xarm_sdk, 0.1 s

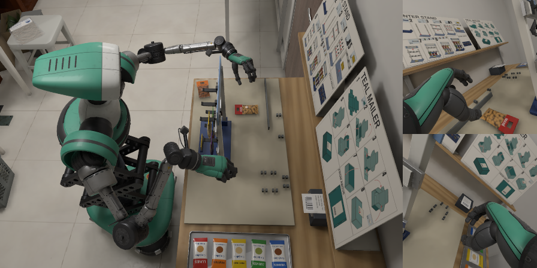R 545 -256 1033, 26 0 -97, 97 0 26, 30, tips 15 24 125, 23 69 125, 7 69 125, -10 40 66, -21 39 59. L 636 266 944, 29 -67 -69, -63 41 -66, 67, tips 15 -6 124, 24 -88 126, 7 -88 125, -10 -40 66, -22 -39 60. Base. Camera 573 -817 2079, -9 57 -82, 100 5 -7
right.set_servo_cartesian([545.3, -256.0, 1033.2, 165.0, -0.3, 89.8])
right.set_gripper_position(267)
right.move_thumb(15.2, 24.1, 124.5)
right.move_index(23.4, 69.0, 125.5)
right.move_middle(6.6, 69.4, 125.1)
right.move_ring(-9.7, 40.1, 66.0)
right.move_little(-21.1, 39.0, 59.2)
left.set_servo_cartesian([636.5, 266.0, 944.4, -136.1, -17.9, -139.1])
left.set_gripper_position(593)
left.move_thumb(14.7, -5.6, 124.4)
left.move_index(24.0, -87.6, 125.9)
left.move_middle(6.6, -87.5, 125.4)
left.move_ring(-9.8, -40.1, 66.3)
left.move_little(-21.5, -39.5, 59.6)
base.move(0.0, 0.0, 0.0)

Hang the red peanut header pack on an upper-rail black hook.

right.set_servo_cartesian([545.2, -256.1, 1033.2, 165.0, -0.3, 89.9])
right.set_gripper_position(265)
right.move_thumb(15.2, 24.2, 124.6)
right.move_middle(6.6, 68.7, 125.6)
right.move_ring(-9.8, 40.2, 65.9)
right.move_little(-20.9, 39.0, 59.2)
left.set_servo_cartesian([637.8, 258.6, 937.8, -141.4, -13.3, -144.1])
left.set_gripper_position(596)
left.move_thumb(14.8, -5.3, 124.4)
left.move_index(24.0, -87.5, 125.8)
left.move_middle(6.6, -86.8, 125.5)
left.move_ring(-9.9, -40.1, 65.7)
left.move_little(-21.3, -39.5, 59.8)
